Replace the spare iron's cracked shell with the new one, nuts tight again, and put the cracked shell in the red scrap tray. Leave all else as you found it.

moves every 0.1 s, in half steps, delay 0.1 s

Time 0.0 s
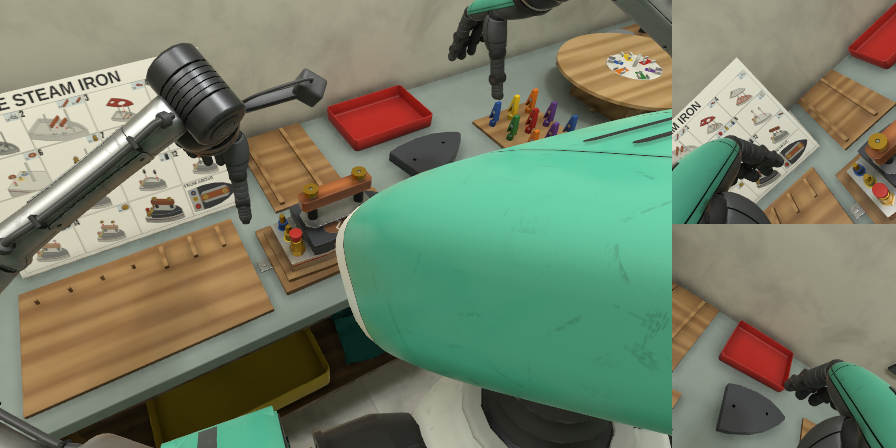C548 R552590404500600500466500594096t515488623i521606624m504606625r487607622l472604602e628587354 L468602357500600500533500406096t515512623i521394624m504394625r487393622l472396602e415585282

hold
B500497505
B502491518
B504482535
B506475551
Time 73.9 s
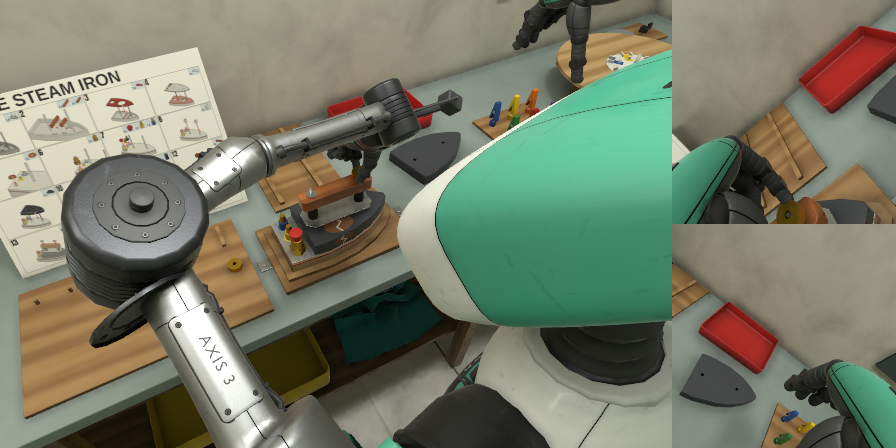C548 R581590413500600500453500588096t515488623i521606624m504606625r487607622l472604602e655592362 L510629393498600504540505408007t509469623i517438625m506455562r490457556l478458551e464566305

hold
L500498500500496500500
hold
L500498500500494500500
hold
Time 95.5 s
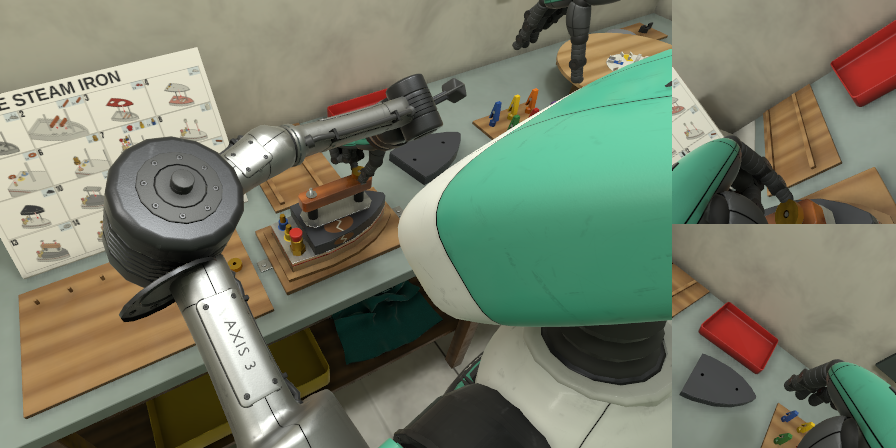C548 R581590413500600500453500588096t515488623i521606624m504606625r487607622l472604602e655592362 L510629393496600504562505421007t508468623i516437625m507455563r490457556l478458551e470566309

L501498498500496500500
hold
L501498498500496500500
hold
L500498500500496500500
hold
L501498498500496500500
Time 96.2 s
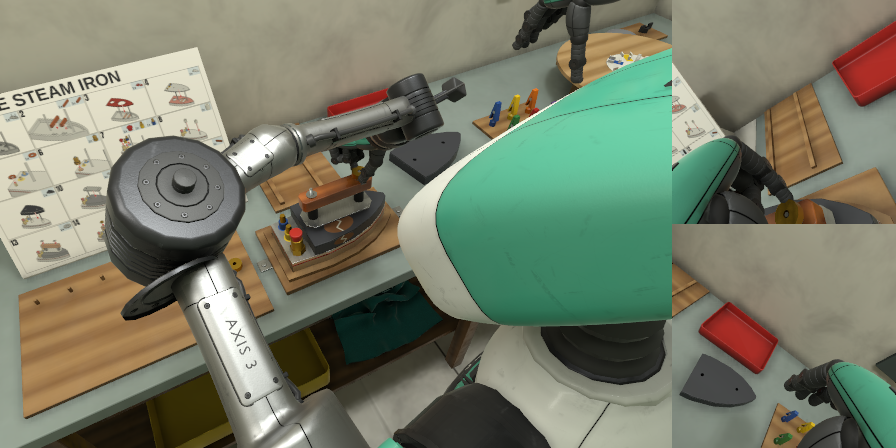C548 R581590413500600500453500588096t515488623i521606624m504606625r487607622l472604602e655592362 L510629393496600504563505422007t508468623i516437625m507455563r490457556l478458551e470566309

hold
L501498498500496500500
hold
L502498501
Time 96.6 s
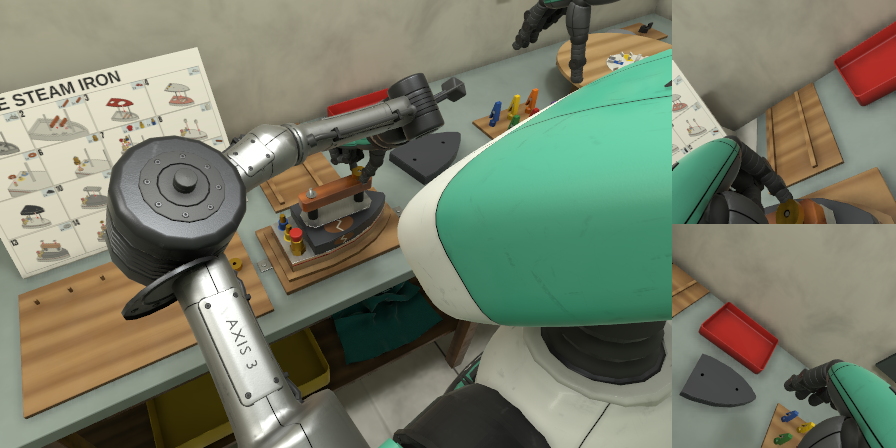C548 R581590413500600500453500588096t515488623i521606624m504606625r487607622l472604602e655592362 L510629392496600504563505423008t514469624i515437625m507455563r490457556l478458551e470566309

L503498503
Lt505460477
Lt501461479
Lt500479492i504521492
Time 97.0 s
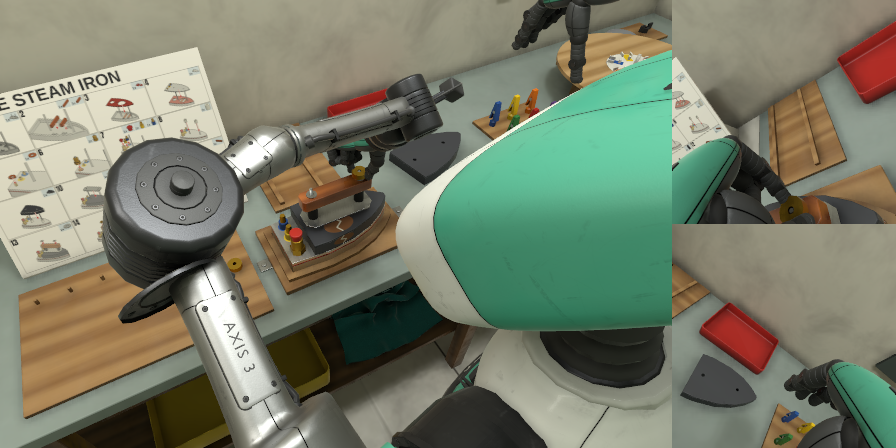C548 R581590413500600500453500588096t515488623i521606624m504606625r487607622l472604602e655592362 L509629392496600503564505423006t527467623i515437625m507455563r490457556l478458551e470566309

Lt499500500i500501500
Lt500501500i500499500
Lt501501500i500498500
Lt501501499
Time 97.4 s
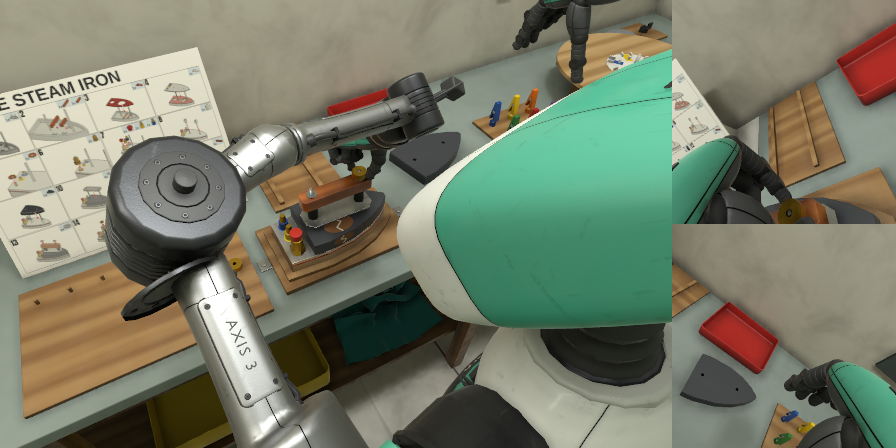C548 R581590413500600500453500588096t515488623i521606624m504606625r487607622l472604602e655592362 L510629393496600504564505423010t527469623i515434625m507455563r490457556l478458551e470565309

Lt500502500i500498500
Lt495508501i500493500m500502503r500502503l500501503
Lt492508501i500492500m500501506r500501503
Lt491506501i500496500r500502507l501502506
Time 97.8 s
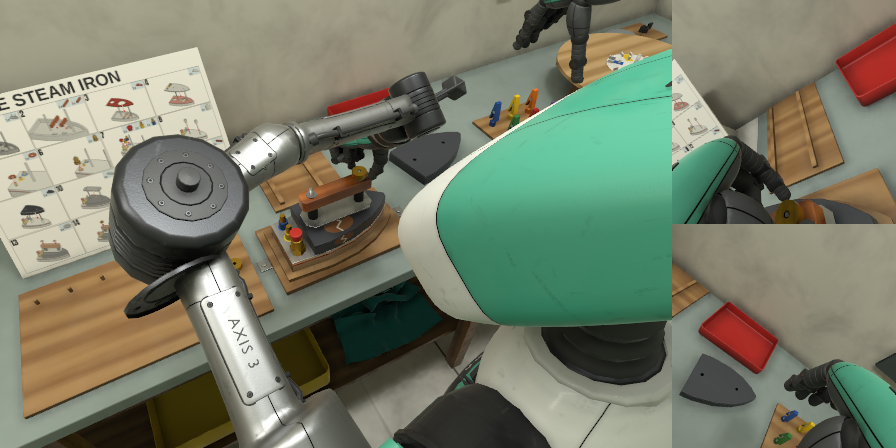C548 R581590413500600500453500588096t515488623i521606624m504606625r487607622l472604602e655592362 L510629393496600504564505423018t523475624i515428625m507456566r490458558l478459553e471566309

Lt493502500i500501500m500500506l500501504
Lm499500506r500500504l500500503
Lt498500500r500500502l500500502
Lt499500500r500500502
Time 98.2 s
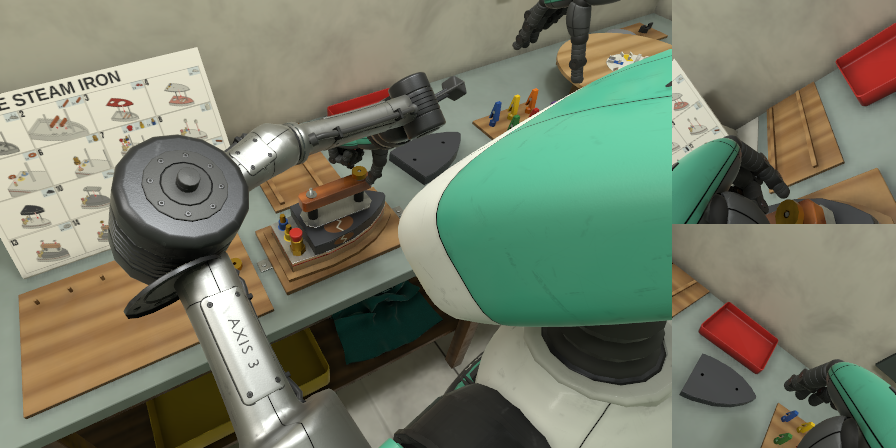C548 R581590413500600500453500588096t515488623i521606624m504606625r487607622l472604602e655592362 L510629393496600504564505423020t516477624i515429625m506456574r490459565l478460558e470566309

Lm500500501
Lt499500500l501500501
Lt499498500i500502500r500501501l501501501
L497498497t500493499i501507499m500500499r500500499l501501500
Lt500498500i500503500m500500501r500500501l500501501
Lt500502500i500499500m500500501l500500501
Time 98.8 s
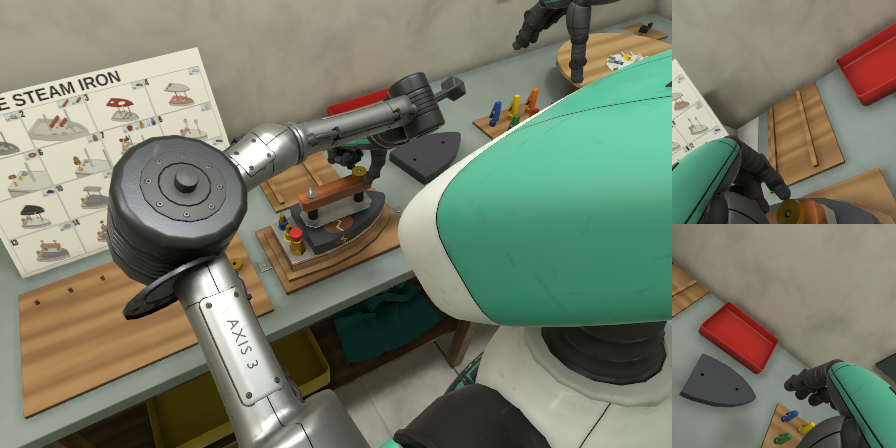C548 R581590413500600500453500588096t515488623i521606624m504606625r487607622l472604602e655592362 L510629392496600504564505423014t515473624i516433625m506457574r490459566l479461559e470565309

L500496500m500500501
Lt500497500i500504500e506492500
Lt500496500i500504500
hold
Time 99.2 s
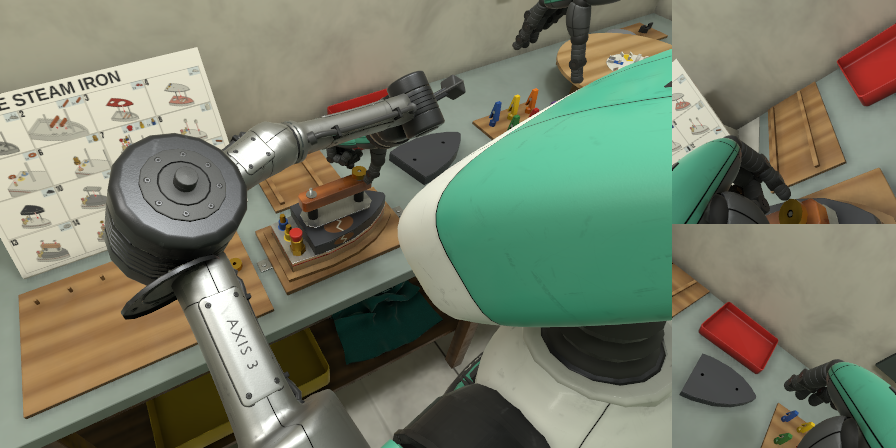C548 R581590413500600500453500588096t515488623i521606624m504606625r487607622l472604602e655592362 L509629392496600504564505423013t515473624i516434625m506457574r490459566l479461560e471564309

Lt500497500i500504500
Lt500501500
Lt500499500i500502500
Lt501492498i501507498m500500498r500500498l500500498
Lt501485496i502513495m500500497r500500497l501500497
Lt501483496i502515495m500500497
Lt501483495i502516495m500500497r500500497l501499497
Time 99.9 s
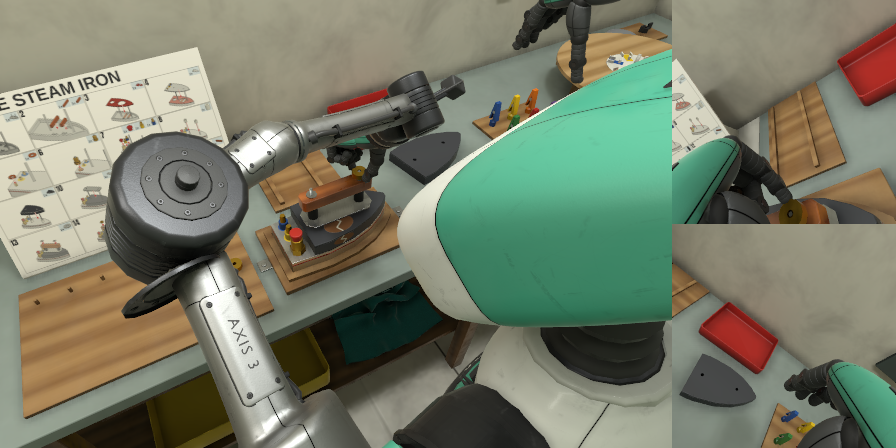C548 R581590413500600500453500588096t515488623i521606624m504606625r487607622l472604602e655592362 L509629392496600504564505423010t516471624i516436625m506456572r490459564l479461557e471564309

Lm500500497r500500497
Lm500500497l500500498
Lt501485496m500500497r500500497l500500498
L500500500500474500500e516512516
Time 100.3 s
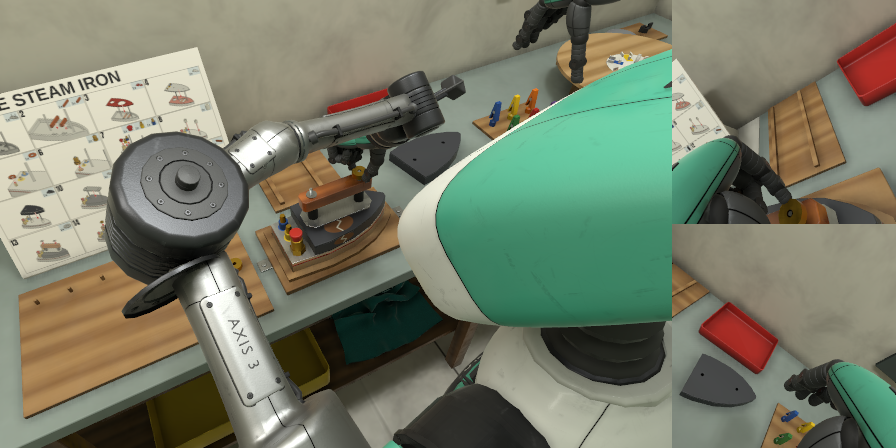C548 R581590413500600500453500588096t515488623i521606624m504606625r487607622l472604602e655592362 L510629392496600504564505423010t516471624i515436625m506456568r490460561l479460555e471564309

L500500500500430500500m500500497r500500497l500499498e538554549
L500500500500394500500t500487496i502513496m500500497r500499497l500499498e564580565
L500502500500382500500t502488497i501510497m500500497l500499498
L501500498499406502500t503494499i500505499m500500499r500500499l500500499
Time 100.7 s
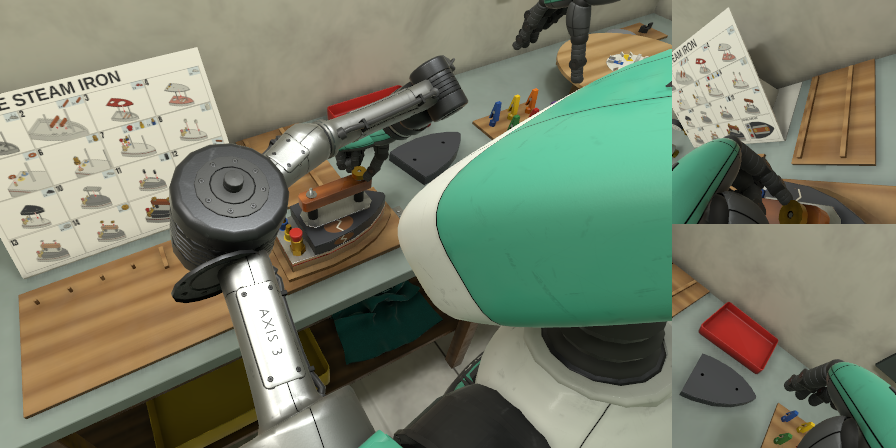C548 R581590413500600500453500588096t515488623i521606624m504606625r487607622l472604602e655591362 L509628393495600501597505476009t510471623i516438625m506456565r490459557l479459552e483576320

L501500496499450502500t504500500i500499500m500500502r500501502l500501501
Lt504501500i500499500m500500502
Lt503502500i500499500m500500502
Lt502502500i500498500
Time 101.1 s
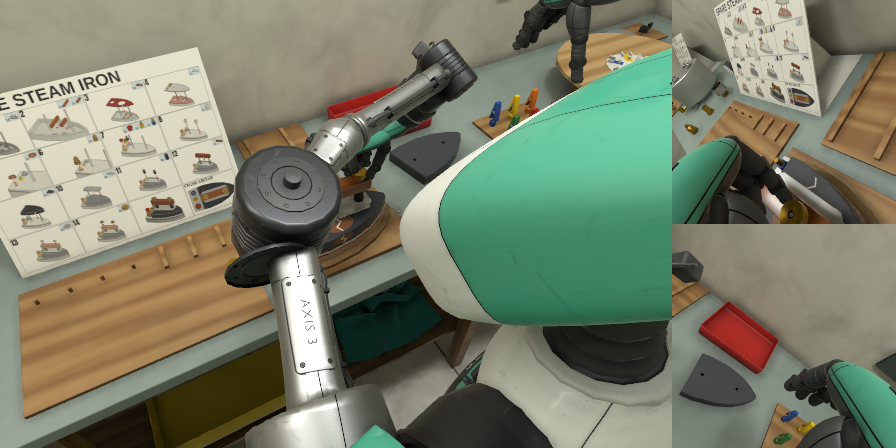C548 R581590413500600500453500588096t515488623i521606624m504606625r487607622l472604602e655591362 L509628392494600500600506498012t513473624i516435625m506456566r490460559l478460553e489578322

Lt501503500i500497500
Lt501504500i500497500
Lt501503500i500497500m500500502r500500502l501500502
Lm500500505l501501504
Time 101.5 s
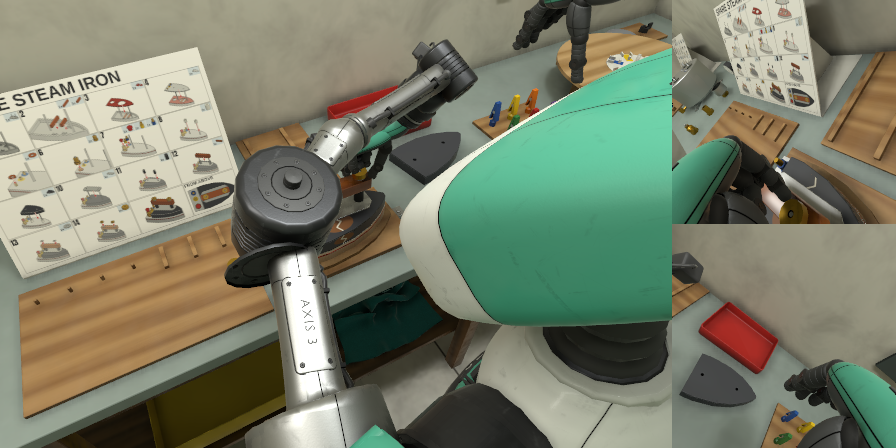C548 R581590413500600500453500588096t515488623i521606624m504606625r487607622l472604602e655591362 L509628392494600500600506498018t514477624i516431625m506456568r490460560l479460554e489578322

Li499498500m500500506
Lr500500502l500500504
Lr500500502
Lm500500502l500500502
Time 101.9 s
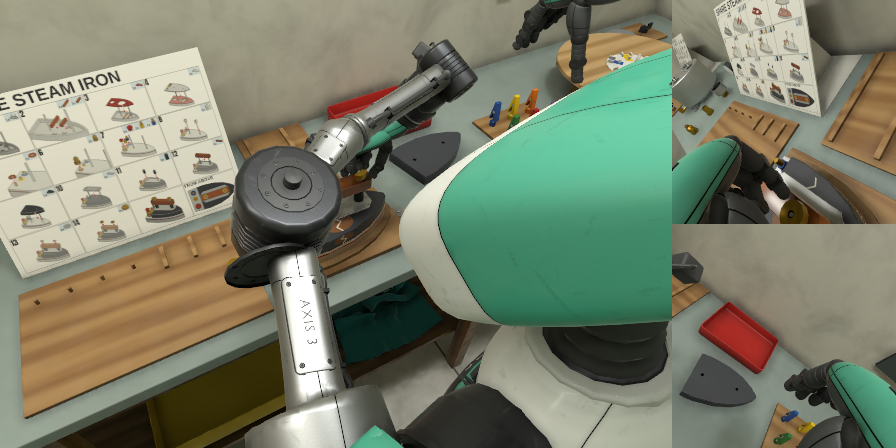C548 R581590413500600500453500588096t515488623i521606624m504606625r487607622l472604602e655591362 L510628392494600500600506498019t514477624i515430625m506457573r491460563l479461558e489578322

Lt501500501r500500502
Lr500500502l500500501
L500500500500526500500
L499498502500572500500r500500502
L498498499500608500500
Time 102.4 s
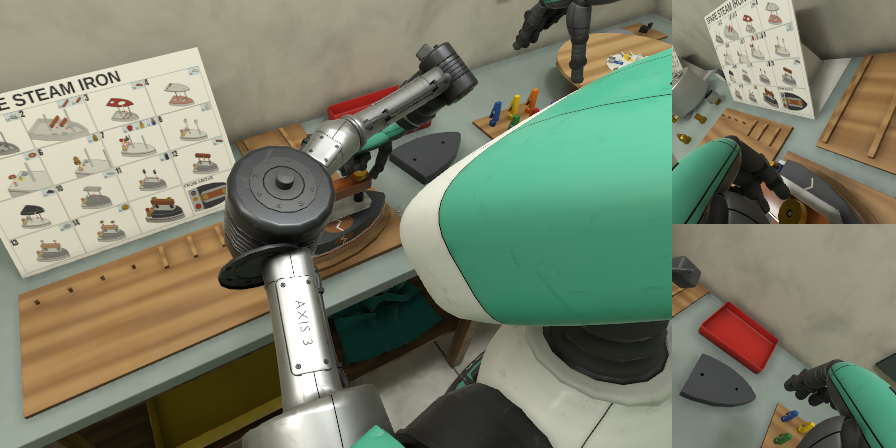C548 R581590413500600500453500588096t515488623i521606624m504606625r487607622l472604602e655591362 L510629393494600501594506466019t515477625i515430625m507457574r491460566l479461560e483577320

L497496497500620500500e384502443
L497498497500624500500
L498498499500624500500e397522431
L498498499501620498500
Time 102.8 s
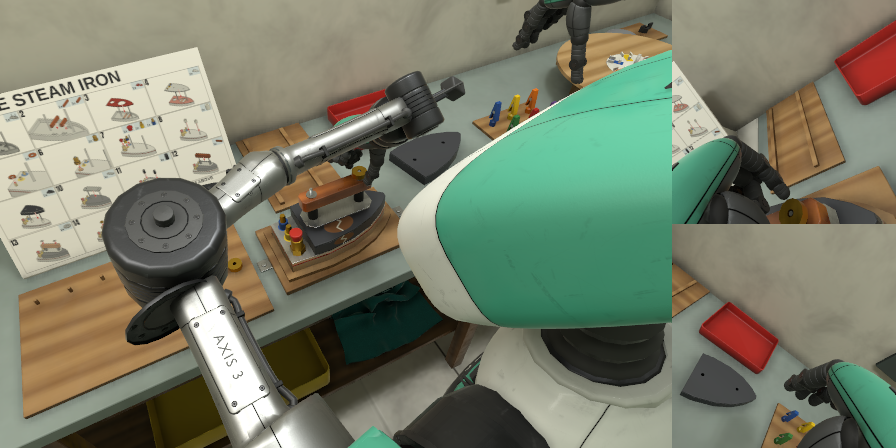C548 R581590413500600500453500588096t515488623i521606624m504606625r487607622l472604602e655592362 L509628393497600504534505406019t515477625i515430625m507457574r491460566l479461560e461579308

L499498497501614498500e433532443
L496500499501608498500
L497500501501602498500
L497500501501596498500
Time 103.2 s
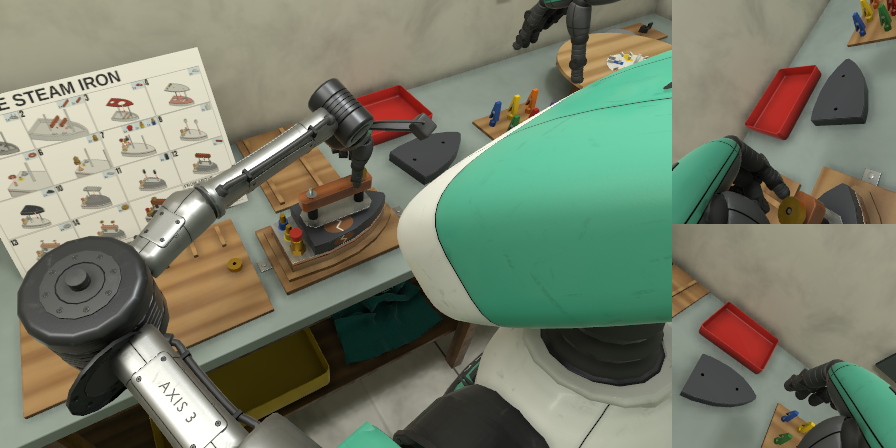C548 R581590413500600500453500588096t515488623i521606624m504606625r487607622l472604602e655592362 L510628392500600504469504405019t515477625i515430625m507457574r491460566l479461560e450586299

L497500501501596498500
L497500501501596498500e522540529
L499500502499600497500
L499500502499606497500
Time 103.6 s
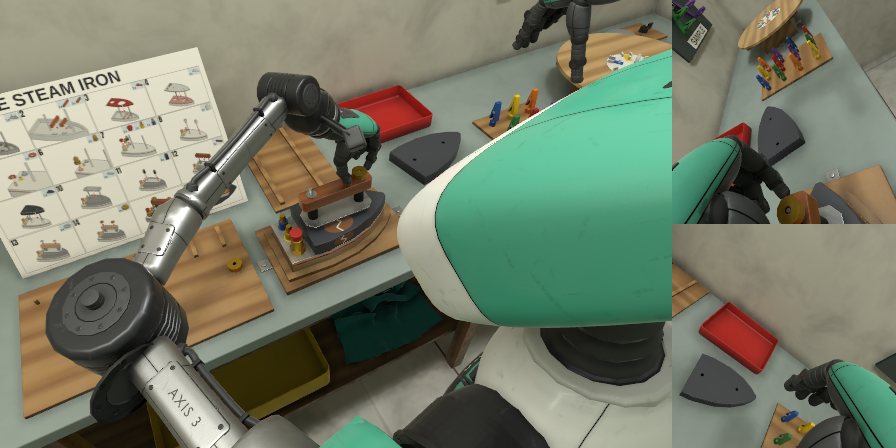C548 R581590413500600500453500588096t515488623i521606624m504606625r487607622l472604602e655592362 L509628392503600503416505447019t515477625i515430625m507457574r491460566l479461560e454595304

L502502501499606497500
L503500499501572498500e565492550
L503500497500530500500
hold
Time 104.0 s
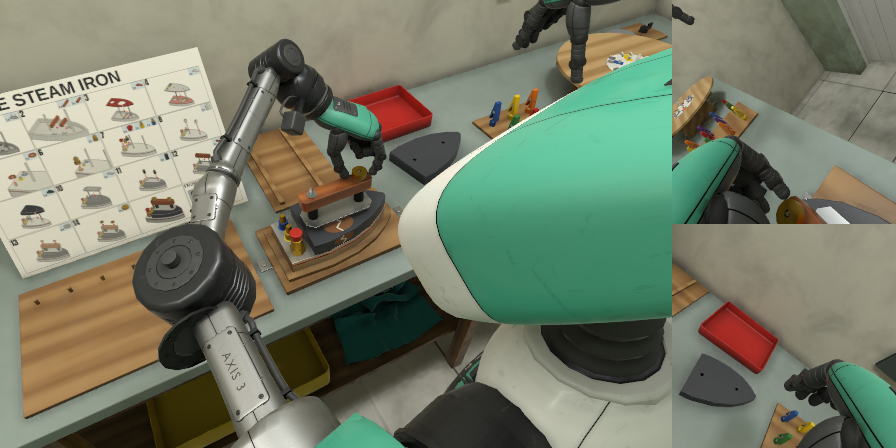C548 R581590413500600500453500588096t515488623i521606624m504606625r487607622l472604602e655592362 L510628392506600501400506495019t515477625i515430625m507457574r491460566l479461560e466595314

L499500497
hold
hold
L499500502
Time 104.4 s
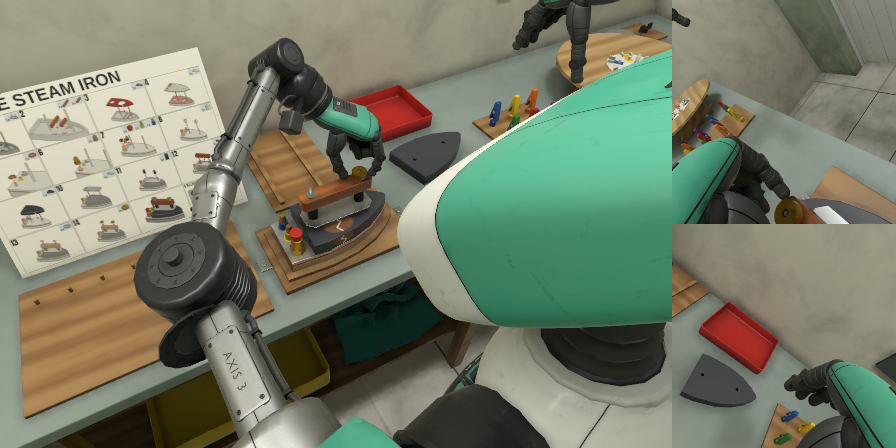C548 R581590413500600500453500588096t515488623i521606624m504606625r487607622l472604602e655592362 L509628392506600500400506495019t515477625i515430625m507457574r491460566l479461560e467595314

L499500502
hold
hold
L501500503t500496500i500502500
L503500503t500494500i500505500
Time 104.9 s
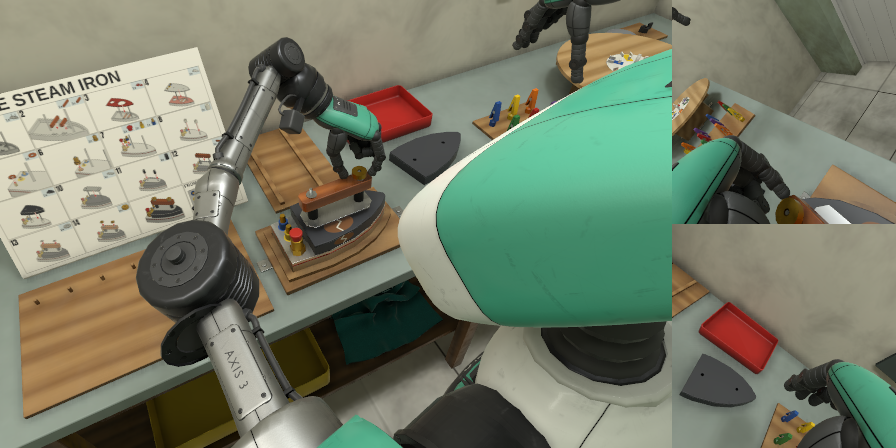C548 R581590413500600500453500588096t515488623i521606624m504606625r487607622l472604602e655592362 L509629393506600500400506495019t515477625i515430625m507457574r491460566l479461560e467595315

L503500503t500494500
Lt500494500i500505500
Lt500499500i501505500
Lt500494498i501506499m500500499r499500499
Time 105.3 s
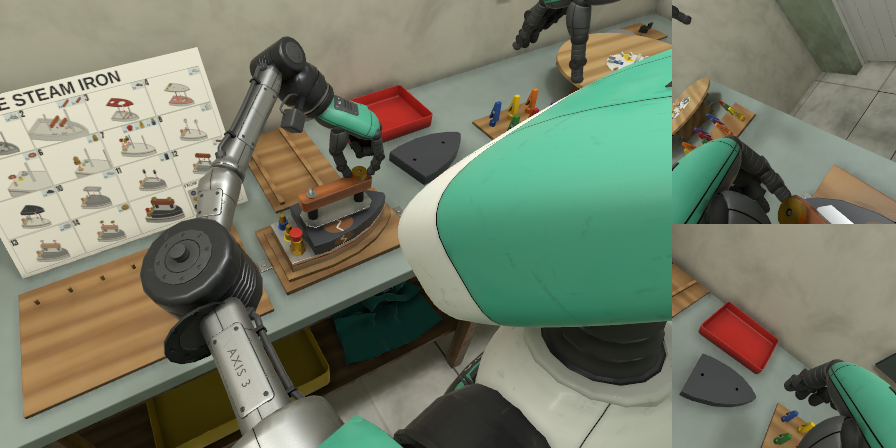C548 R581590413500600500453500588096t515488623i521606624m504606625r487607622l472604602e655592362 L510628393506600501400506495012t515472625i515434626m507457574r491460566l479461560e468595315

Lt501487496i502512496m500500497r500500497l500500497
Lt501481494i502516494l501500497
L501498498m500500497r500500497
Lt501487497i501511497m500500497r500500497l501499498
Lt501492498i501506499m500500497l500500498
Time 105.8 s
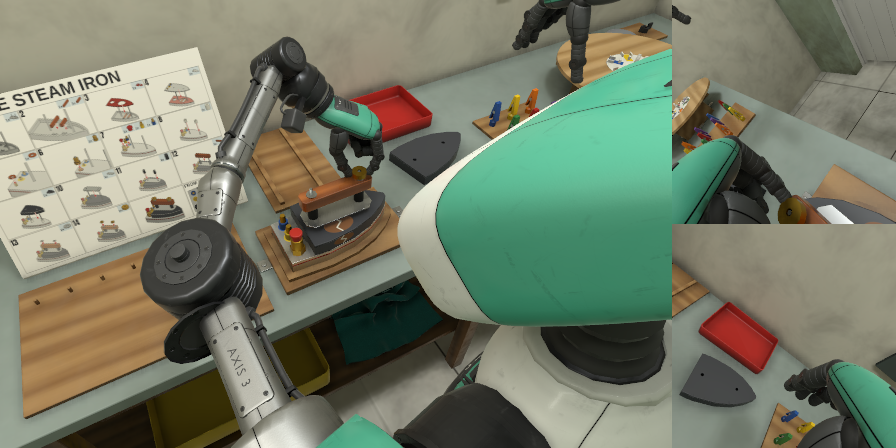C548 R581590413500600500453500588096t515488623i521606624m504606625r487607622l472604602e655592362 L510629393506600500400506495009t515470624i515435625m507457570r490460562l479460556e468595315

Lm500500497r500500497l500500498
Lt502492498m500500497r500500497l500500498
Li501508498m500500497l500499498
L501498498500478500500
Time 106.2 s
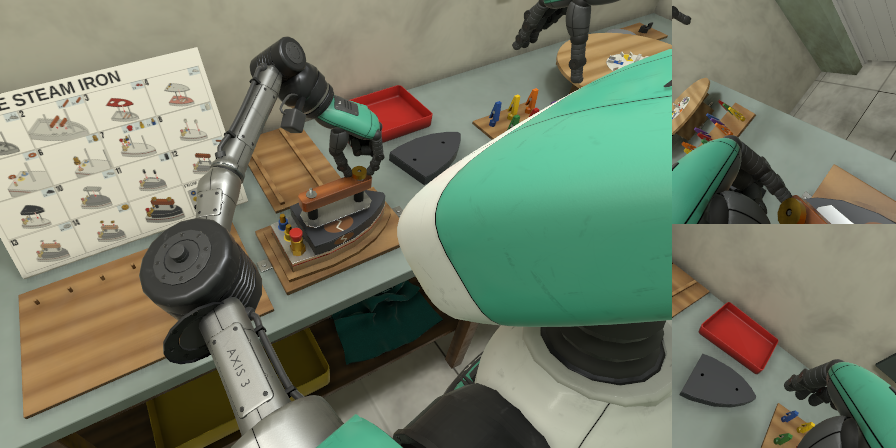C548 R581590413500600500453500588096t515488623i521606624m504606625r487607622l472604602e655592362 L510629393506600501400506495010t515471624i515435625m507456566r491460559l479460554e468595315

L501498498500436500500m500499498r500499499l500499498
L499498497502406501500t502490497m500499498e416494431
L499496496502398501500t503488497i502509498r499499499
L502496494503400499500t504487497i501511497m500499498r499499499l500499499
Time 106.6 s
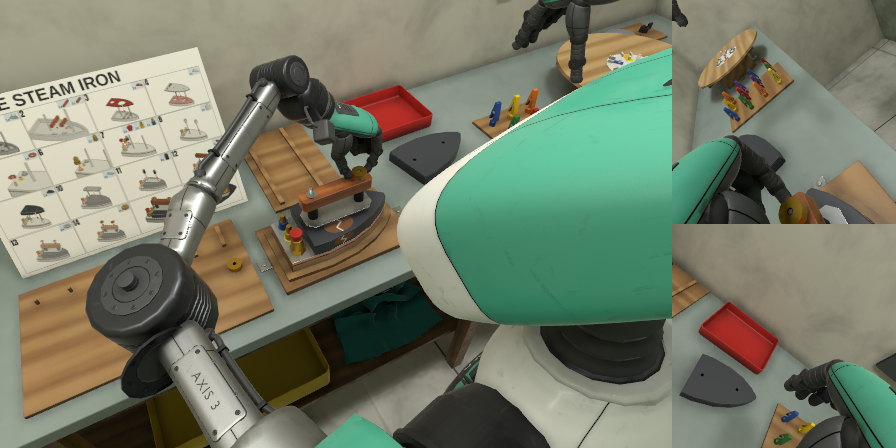C548 R581590413500600500453500588096t515488623i521606624m504606625r487607622l472604602e655591362 L510629393503600503418504443009t514470624i515435625m507455564r490459558l478459552e454594304

L501496498503402499500t504486496i502513496e468444459
L500496500501404498500t506485496i502515495r500499499
L501498498501404498500t506484495i502516495r500499499e505454498
L501498498501398498500e519490519
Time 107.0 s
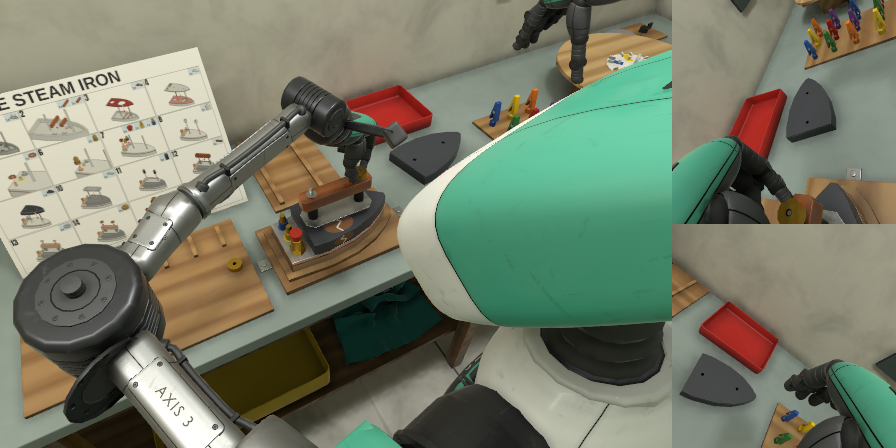C548 R581590413500600500453500588096t515488623i521606624m504606625r487607622l472604602e655592362 L510629393501600505472505404009t514469624i516436625m507455563r490458557l478458551e451583299

L503496499502390501500r500499499
L502496501502382501500r500499499
L502496501500378500500
L501496503500376500500
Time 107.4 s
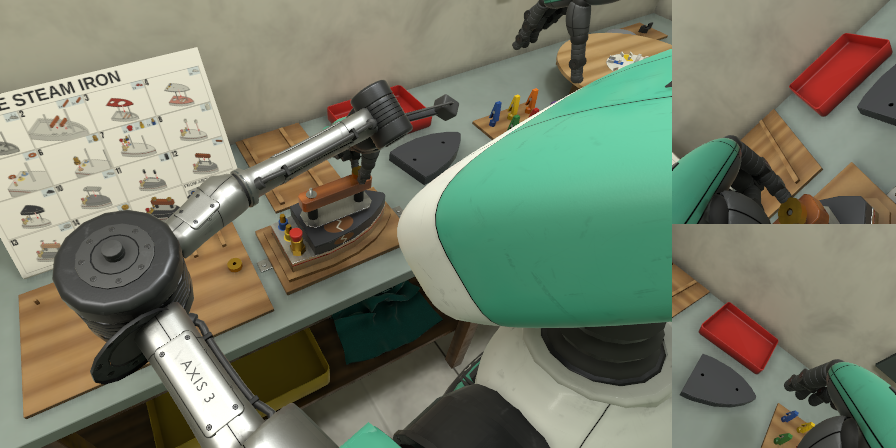C548 R581590413500600500453500588096t515488623i521606624m504606625r487607622l472604602e655592362 L510629392498600505550505414009t516470624i515436625m507455562r490457556l478458551e461581308

L501498503497376501500e613486571
L502498501497374501500
L502498501497380501500t503486496i502511496e620508552
L502498501497420501500t501494499i500504499
